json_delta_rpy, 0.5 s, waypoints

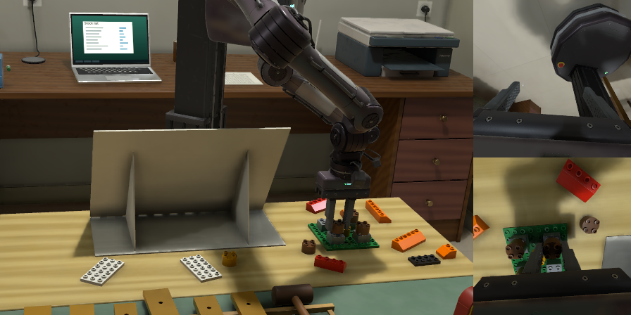R 353 -247 791, -1 -1 -100, -80 -59 1, 30. L 185 349 643, -46 -19 -87, 21 -97 10, 110. Base. Camera 642 -1711 1472, -33 88 -34, 93 37 6

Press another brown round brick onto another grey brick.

{"right": {"position": {"x": -0.7, "y": -0.1, "z": -8.2}, "rotation": {"roll": 0.0, "pitch": -0.1, "yaw": 0.0}, "grip": 0.00}, "left": {"position": {"x": -0.1, "y": 0.0, "z": 0.1}, "rotation": {"roll": -0.1, "pitch": 0.0, "yaw": 0.0}}, "base": {"forward": -0.1, "left": 0.1, "turn_left": 0.0}}
